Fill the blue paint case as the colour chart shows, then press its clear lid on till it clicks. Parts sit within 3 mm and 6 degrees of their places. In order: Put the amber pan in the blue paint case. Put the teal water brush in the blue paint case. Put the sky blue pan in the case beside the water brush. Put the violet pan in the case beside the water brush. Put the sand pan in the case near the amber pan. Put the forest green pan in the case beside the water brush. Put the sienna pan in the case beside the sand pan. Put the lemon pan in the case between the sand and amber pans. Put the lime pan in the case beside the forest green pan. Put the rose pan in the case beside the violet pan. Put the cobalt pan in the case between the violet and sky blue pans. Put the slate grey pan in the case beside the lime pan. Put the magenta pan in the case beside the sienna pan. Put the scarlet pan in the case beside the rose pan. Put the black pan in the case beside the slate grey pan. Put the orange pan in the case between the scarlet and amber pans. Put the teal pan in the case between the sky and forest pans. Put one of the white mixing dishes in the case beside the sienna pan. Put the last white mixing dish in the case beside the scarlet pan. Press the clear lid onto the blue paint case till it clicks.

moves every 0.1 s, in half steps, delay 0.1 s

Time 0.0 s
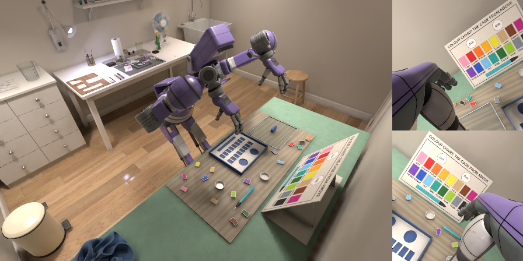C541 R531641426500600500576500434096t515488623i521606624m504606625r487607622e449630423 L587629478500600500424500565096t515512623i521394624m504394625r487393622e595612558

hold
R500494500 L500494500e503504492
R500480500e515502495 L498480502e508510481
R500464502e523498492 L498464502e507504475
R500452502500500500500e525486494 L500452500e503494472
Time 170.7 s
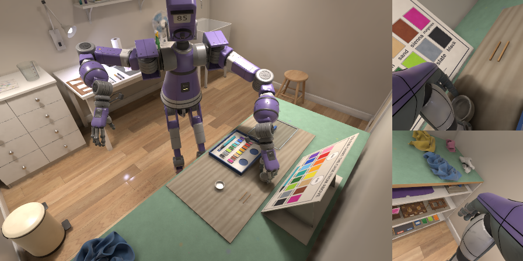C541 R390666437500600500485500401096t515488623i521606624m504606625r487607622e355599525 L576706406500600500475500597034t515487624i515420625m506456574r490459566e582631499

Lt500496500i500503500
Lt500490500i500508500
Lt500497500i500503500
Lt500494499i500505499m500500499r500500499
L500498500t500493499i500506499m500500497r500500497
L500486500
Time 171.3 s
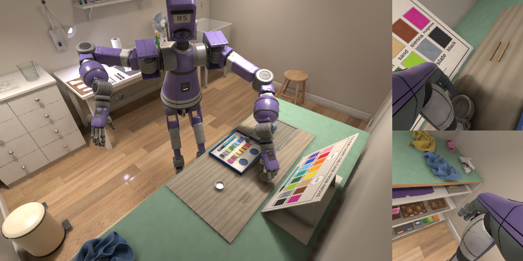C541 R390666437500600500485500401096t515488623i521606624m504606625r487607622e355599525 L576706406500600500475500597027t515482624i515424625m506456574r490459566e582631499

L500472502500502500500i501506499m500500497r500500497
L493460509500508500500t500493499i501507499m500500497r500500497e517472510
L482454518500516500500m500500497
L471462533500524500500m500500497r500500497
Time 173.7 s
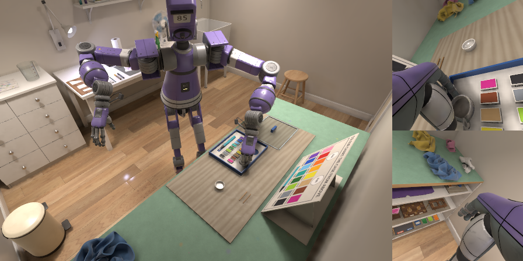C541 R390666437500600500485500401096t515488623i521606624m504606625r487607622e355599525 L555705430501600499526500596025t515480624i515425625m506456565r490458558e593627514

Lt500496500i500503500
Lt500501500i500501500
Li500499500
Lt500502500i500498500
Lt500502500i500497500
Lt500502500
Lt500503500i500499500m500500501r500500501
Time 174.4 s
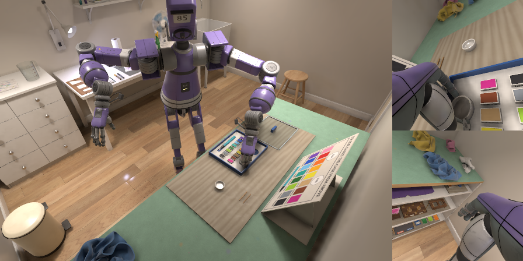C541 R390666437500600500485500401096t515488623i521606624m504606625r487607622e355599525 L555705430501600499527501596030t515483624i515422625m506456565r490458558e593627514

Lm500501505r500501504
L500496500m500500506r500501506
L500486500i500499500m500500506r500501506
L494476495500504500500m500500504
L485468486502508500500m500500503r500500503
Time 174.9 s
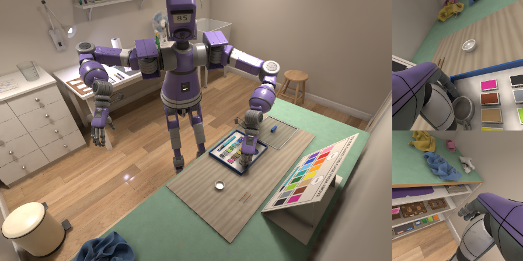C541 R390666437500600500485500401096t515488623i521606624m504606625r487607622e355599525 L555703430501600499527501596031t515485624i515421625m506456571r490459563e593627515

L473468471502514500500
L456476453500520500500
L444486440500522500500e460494436
L431494429500524500500e443500424
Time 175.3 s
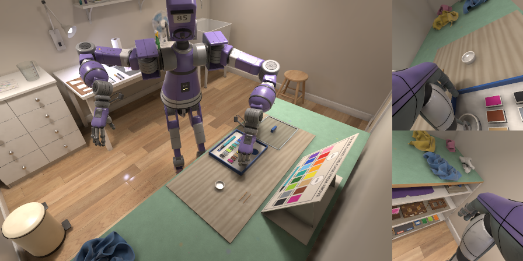C541 R390666438500600500485500401096t515488623i521606624m504606625r487607622e355599525 L549697424501600500536500593032t515485624i515421625m506456574r490460566e590624508

L423498422500524500500e431512421
L423500422500522500500e421520424
L427504426500524500500e414524431
L438500432498524500500
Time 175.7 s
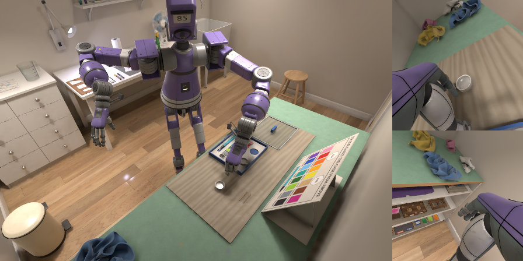C541 R390666437500600500485500401096t515488623i521606624m504606625r487607622e355599525 L533697408500600501552499585032t515485624i515421625m506456574r490459566e576626491

L451510449498522500500
L465512464498516500500
L484514480498510500500
L493512491
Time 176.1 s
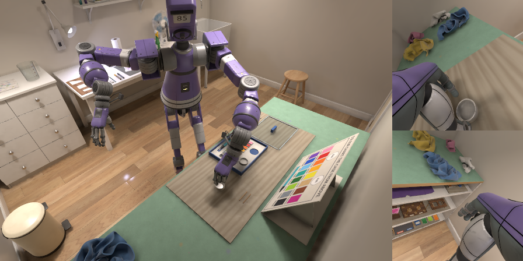C541 R390666437500600500485500401096t515488623i521606624m504606625r487607622e355599525 L522698395500600500566500575032t515485624i515421625m506456574r490459566e557632481

L500510498
hold
hold
hold
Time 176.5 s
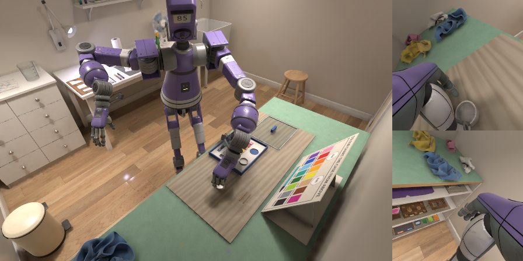C541 R390666437500600500485500401096t515488623i521606624m504606625r487607622e355599525 L522700395500600500566500575032t515485624i515421625m506456574r490459566e556633480

L502514498500500498500
L502528498
L500530500
L500522500
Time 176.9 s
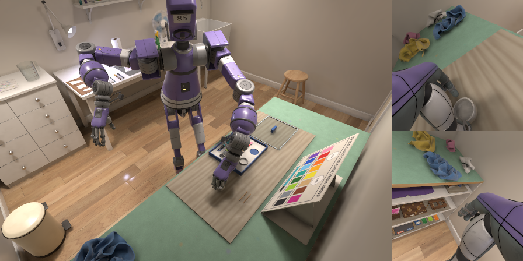C541 R390666437500600500485500401096t515488623i521606624m504606625r487607622e355599525 L522704395501600500567500575032t515485624i515421625m506456574r490459566e554635480

L500512500
hold
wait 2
Lt500494500i500505500
Lt500489500i500511500
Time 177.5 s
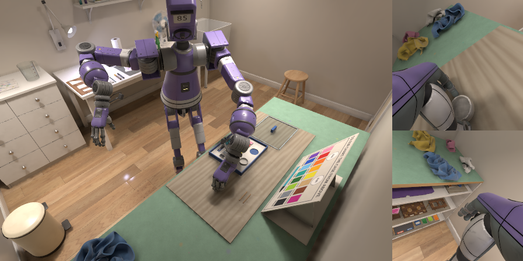C541 R390666437500600500485500401096t515488623i521606624m504606625r487607622e355599525 L522706395501600500566500575032t515485624i515421625m506456574r490459566e553636480

Lt500496500i500504500r500500499
Lt501494499i501506499m500500497r500500497
L500492500
L500480498t501491499i501508499m500500497r500500497
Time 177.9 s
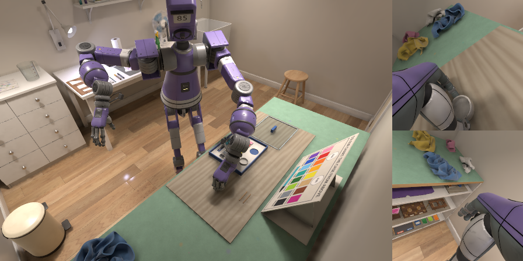C541 R390666437500600500485500401096t515488623i521606624m504606625r487607622e355599525 L522706395501600500566500575026t515481625i515425625m506456573r490459565e553636480

L506466505500502500500t500492499m500500497r500500497
L515456514502506500500m500500497
L527456529502512500500m500500497r500500497
L542464546500516500500e569476531
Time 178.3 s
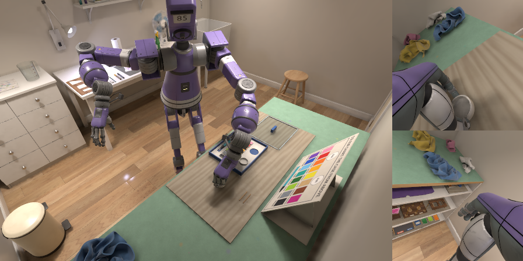C541 R390666437500600500485500401096t515488623i521606624m504606625r487607622e355599525 L524698397501600500569499572025t515480624i515425625m506456569r490459561e561632482

L558480560500518500500m500500497r500499497e578484546
L571492571500520502500e579496556
L577500580502520502500e576502566
L578500582502520500500e568500567
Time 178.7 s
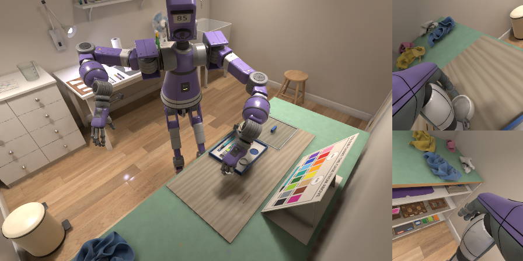C541 R390666437500600500485500401096t515488623i521606624m504606625r487607622e355599525 L535694408501600499577500564025t515480624i515425625m507456566r490459558e574630491

L578502582502520500500e560500568
L578502582502520500500e555498570
L578502582502520500500e547498569
L580502582502522500500e541496568
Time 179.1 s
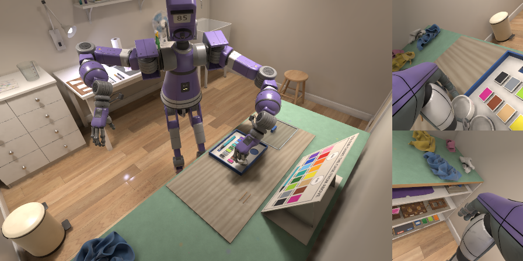C541 R390666437500600500485500401096t515488623i521606624m504606625r487607622e355599525 L551694426501600499585499552025t515480624i515425625m507456565r490458558e587629506

L573502576500520500500e532494559
L564512569502520500500e523500549
L551518553502518500500e513504533
L535530536502514500500e504510517
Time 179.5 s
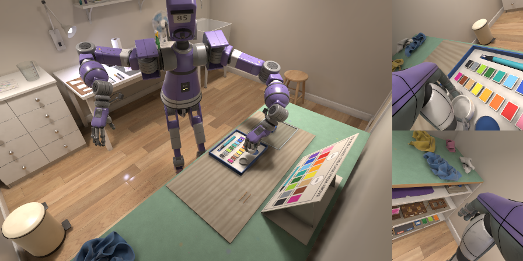C541 R390666438500600500485500401096t515488623i521606624m504606625r487607622e355599525 L568696444501600499593499537025t515480624i515425625m507456565r490458558e595629521

L520528518500510500500e500510504
L507528509
L502518500
L500508500
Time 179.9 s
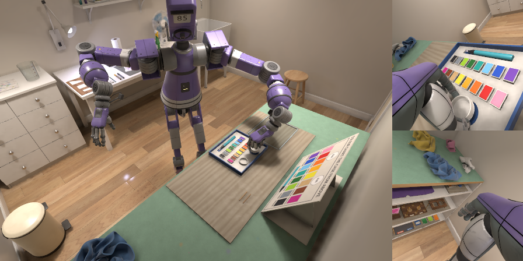C541 R390666437500600500485500401096t515488623i521606624m504606625r487607622e355599525 L572701448501600499595500531025t515480624i515425625m507456565r490458558e595631522

L500502500
hold
hold
L500506500
L502512500
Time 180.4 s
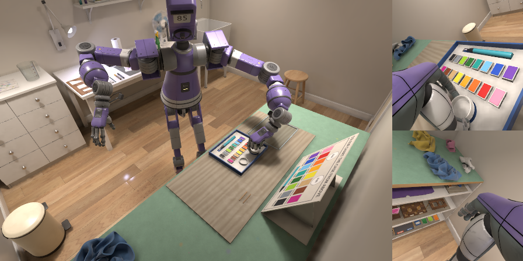C541 R390666437500600500485500401096t515488623i521606624m504606625r487607622e355599525 L572702448501600499595499531025t515480624i515425625m507456565r490458558e595631521

L502512500
L500508498500498500500
hold
L500502500
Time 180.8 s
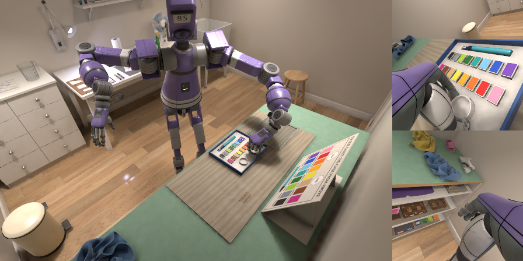C541 R390666437500600500485500401096t515488623i521606624m504606625r487607622e355599525 L572704448501600499595499532025t515480624i515425625m507456565r490458558e595632521

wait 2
Lt501494499i500506499m500499499r500499500
Lt500498500i500502500m500500499r500499500
Lt500501500i500499500m500501500r500501500
Lt500501500m500501501r500501500
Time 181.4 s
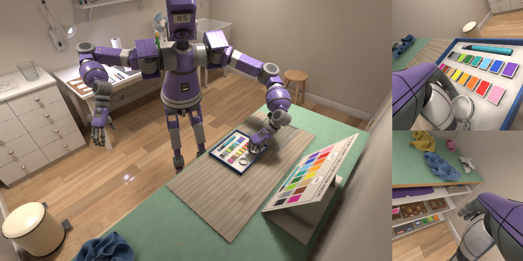C541 R390666437500600500485500401096t515488623i521606624m504606625r487607622e355599525 L572705448501600499595499532026t515481624i515425625m507456565r490458558e595633521

Lt500502500i500498500
Lt500502500i500498500
Lt500503500i500497500
Lt500503500i500498500m500500502r500500502
